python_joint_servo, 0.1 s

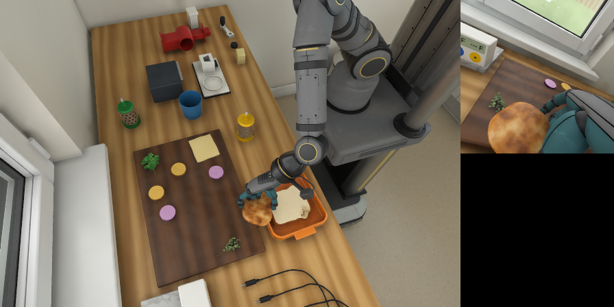R joints 9 40 56 123 74 -50 -35, 436 251 87, 10 28 -95, 94 -33 0, 49, tips 12 -3 104, 13 80 102, 5 37 55. Torso joints 521. Base. Camera 584 506 800, -15 -51 -85, -96 29 0
arm.servo_j([0.165, 0.702, 0.974, 2.142, 1.287, -0.870, -0.611])
arm.gripper.move(0.049)
arm.move_thumb(0.012, -0.003, 0.104)
arm.move_index(0.013, 0.080, 0.102)
arm.move_middle(0.005, 0.037, 0.055)
torso.move(0.521)
base.move(0.000, 0.000, 0.000)

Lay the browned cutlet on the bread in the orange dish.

arm.servo_j([0.101, 0.635, 1.034, 2.305, 1.362, -0.997, -0.400])
arm.gripper.move(0.034)
arm.move_thumb(0.013, 0.006, 0.105)
arm.move_index(0.013, 0.072, 0.103)
